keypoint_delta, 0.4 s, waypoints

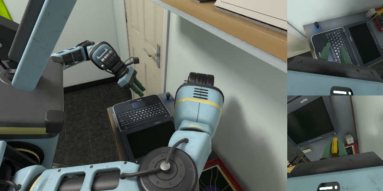R 155 521 414, 0 100 1, 97 0 22, 19. L -27 517 642, 63 77 -12, -19 0 -98, 31. Base. Camera 663, -2 65 76, 100 3 0

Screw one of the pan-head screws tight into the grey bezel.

R499501500530501490471501509 L500500500 B500500500
